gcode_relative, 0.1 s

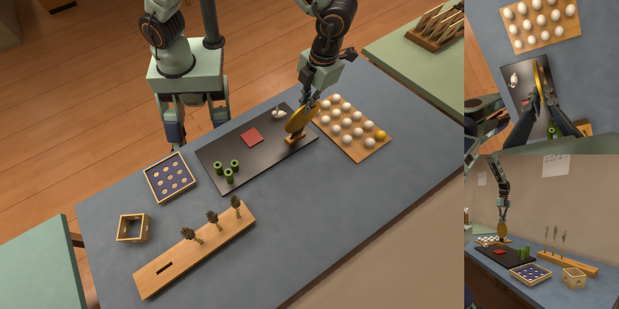R 251 444 211, -1 0 -100, 84 54 -1, 7. Base. Camera 715 267 772, -47 -8 -88, -2 100 -8

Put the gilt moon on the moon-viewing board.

G91 G1 X0.0 Y0.0 Z-1.8 A0.0 B0.0 C0.0 S0.2
